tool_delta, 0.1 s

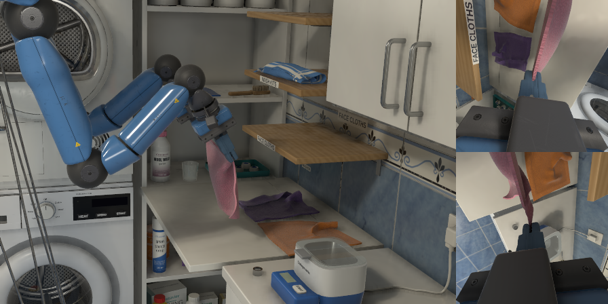R 21 402 1521, 47 87 15, 82 -50 27, 3. L -51 402 1734, 48 87 15, -82 50 -28, 3. Base. Camera 677, 1 25 97, 100 -3 0

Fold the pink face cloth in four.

R498483490501500500502 L501518490499500500497 B500500500
